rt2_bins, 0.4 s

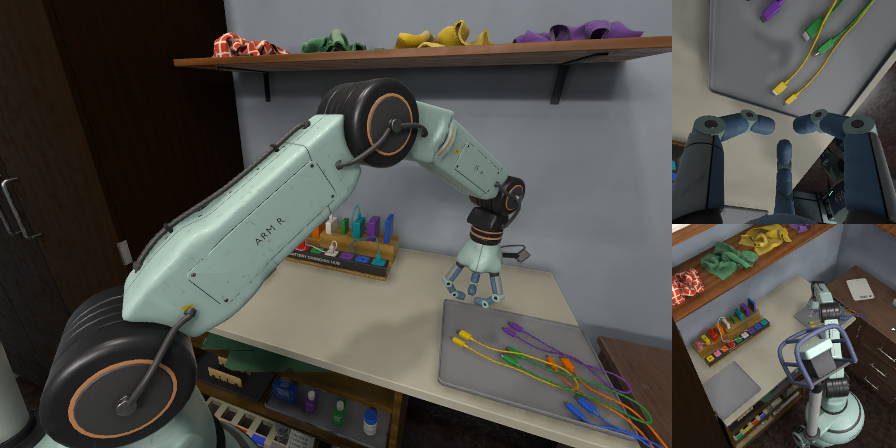R 488 -358 121, -3 3 -100, -99 14 3, 23, tips 0 -19 132, 17 10 133, -17 10 132. Base. Camera -149 -291 551, 85 35 -40, 38 -93 0

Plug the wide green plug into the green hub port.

0 122 69 106 125 126 97 214 128 128 128 128 128 128 128 128 128 128 128 128
